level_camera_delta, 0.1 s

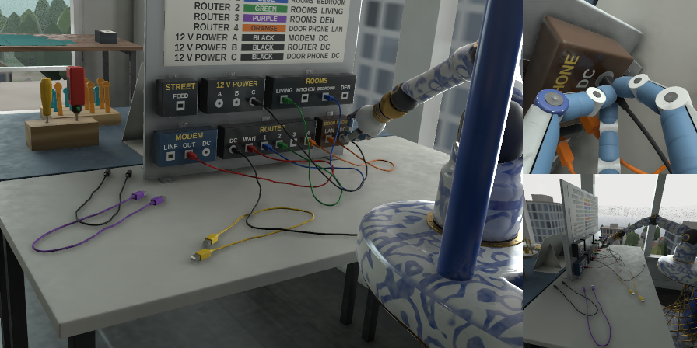R 283 430 1679, -43 62 66, 35 79 -51, 2, tips 0 -2 142, 11 5 146, -12 5 146. Base. Camera 1315, 2 32 95, 100 -7 0

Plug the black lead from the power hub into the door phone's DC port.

R501502498500500500498t500501499i497498499m503498499 B500500501
